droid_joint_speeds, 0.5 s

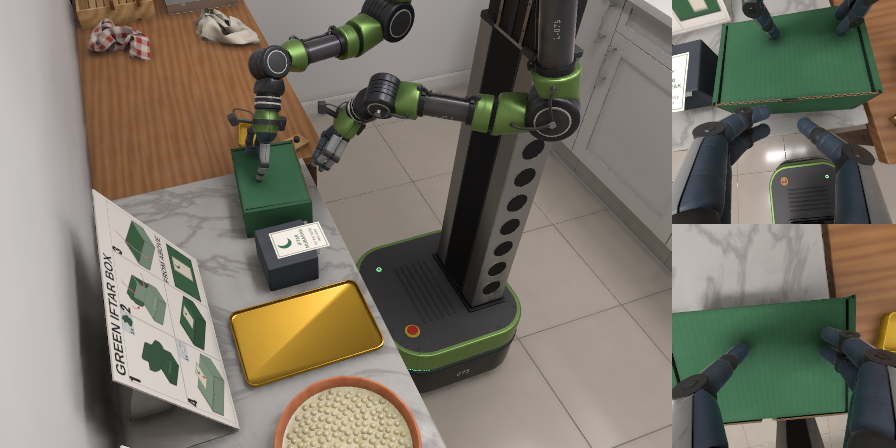R joints -17 6 89 31 -69 103, 547 -40 922, 26 -7 -96, -11 -99 4, 81, tips 0 -49 146, 12 48 146, -12 48 147. L joints -36 -20 111 22 -51 89, 409 10 932, 63 1 -78, -21 -96 -19, 29, tips 0 24 146, 12 -23 146, -12 -22 146. Torso joints 775. Base. Camera 753 1055 1837, -24 -65 -72, -94 35 0

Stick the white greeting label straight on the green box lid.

[0.00, 0.00, 0.18, -0.02, -0.15, 0.10, 0.36, 0.000, 0.000, 0.000, 0.000, 0.000, 0.000, 0.000, -0.001, -0.002, 0.01, -0.12, 0.02, -0.36, -0.07, -0.42, 0.77, 0.000, 0.000, 0.000, 0.000, 0.000, 0.000, 0.000, 0.000, 0.000, 0.000, 0.000, 0.000, 0.000]
